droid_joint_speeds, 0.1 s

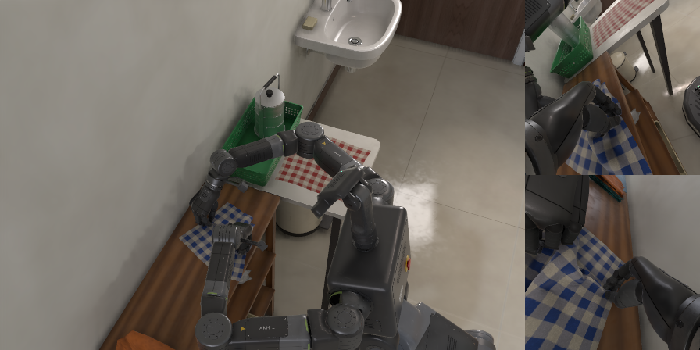R joints 98 40 -82 85 101 -60 -27, 593 -122 15, 1 0 -100, 39 92 0, 0, tips 14 37 125, 24 48 125, 7 50 126, -10 41 60, -22 40 54. L joints 101 24 -88 104 95 -56 -11, 444 -59 16, 0 0 -100, -2 100 0, 0, tips 15 -35 125, 24 -50 126, 6 -48 126, -10 -41 60, -21 -40 54. Torso joints 147. Base. Camera 34 998 1656, 21 -63 -75, -95 -31 -1

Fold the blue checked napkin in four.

[0.00, 0.00, 0.00, 0.00, 0.00, 0.00, 0.00, 1.00, 0.000, 0.000, 0.000, 0.000, 0.000, 0.000, 0.000, 0.000, 0.000, 0.000, 0.000, 0.000, 0.000, 0.000, 0.000, 0.00, 0.00, 0.00, 0.00, 0.00, 0.00, 0.00, 1.00, 0.000, 0.000, 0.000, 0.000, 0.000, 0.000, 0.000, 0.000, 0.000, 0.000, 0.000, 0.000, 0.000, 0.000, 0.000, 0.000, 0.000, 0.000, 0.00]
